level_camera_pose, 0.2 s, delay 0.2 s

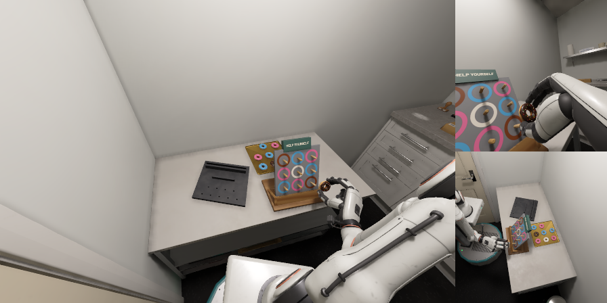R 476 684 450, -16 52 84, 69 -55 47, 48, tips 21 30 176, 33 98 178, 9 99 177, -14 58 89, -30 56 81. Base. Head 8 45. Camera 848, 0 70 71, 100 0 0
R619671363484552584569445547048t500500500i500500500m500500500r500500500l500500500 B500500500 E500500

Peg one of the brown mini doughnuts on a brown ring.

R618680367483550585571447546044t500502500i500499500m500499500r500500501
